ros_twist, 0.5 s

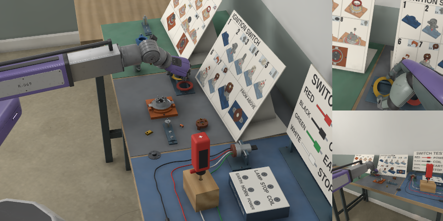R 711 408 25, -10 48 -87, 98 21 0, 28, tips 16 13 122, 15 75 123, 6 36 85, -8 31 77, -18 32 69. Base. Camera 1029 -1370 1153, -17 79 -58, 98 19 -3

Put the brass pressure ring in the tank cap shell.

twist: {linear: {x: 0.000, y: 0.000, z: 0.000}, angular: {x: 0.00, y: 0.00, z: 0.00}}
gripper: {position: 0.008}
thumb: {thumb_x: 0.000, thumb_y: 0.006, thumb_z: -0.001}
index: {index_x: 0.000, index_y: -0.008, index_z: -0.001}
middle: {middle_x: 0.002, middle_y: -0.004, middle_z: -0.012}
ring: {ring_x: 0.000, ring_y: -0.003, ring_z: -0.010}
little: {little_x: 0.001, little_y: -0.002, little_z: -0.010}
cmd_vel: {linear: {x: 0.000, y: 0.000}, angular: {z: 0.000}}
